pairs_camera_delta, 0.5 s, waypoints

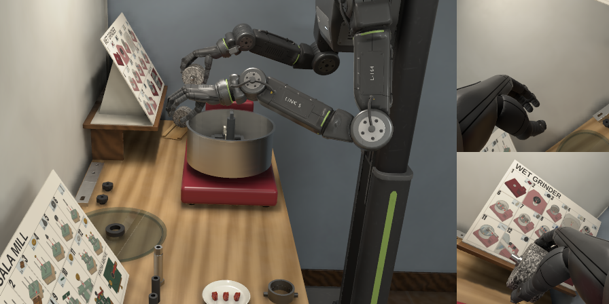R -111 -249 1861, -41 88 24, -91 -42 0, 66, tips 12 -2 105, 18 77 105, 3 77 105, -11 77 102, -23 75 91. L -124 -91 1411, -61 73 31, 79 55 26, 22, tips 12 -22 104, 18 -57 106, 3 -57 106, -11 -58 102, -23 -59 92. Base. Camera 795, 5 -91 -40

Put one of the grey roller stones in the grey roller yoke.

R: position x=+52 y=+22 z=-128 rotation rx=+1.5 ry=-10.7 rz=-2.2 grip=-15 thumb thumb_x=+0 thumb_y=+36 thumb_z=-1 index index_x=+0 index_y=-19 index_z=-1 middle middle_x=+0 middle_y=-11 middle_z=-1 ring ring_x=+1 ring_y=-7 ring_z=+0 little little_x=+0 little_y=+1 little_z=+0 | L: position x=+0 y=+0 z=+0 rotation rx=+0.1 ry=+0.0 rz=+0.1 index index_x=+0 index_y=+0 index_z=+0 middle middle_x=+0 middle_y=+0 middle_z=+0 little little_x=-1 little_y=+0 little_z=+0 | base forward=+0 left=+0 turn_left=+0.0
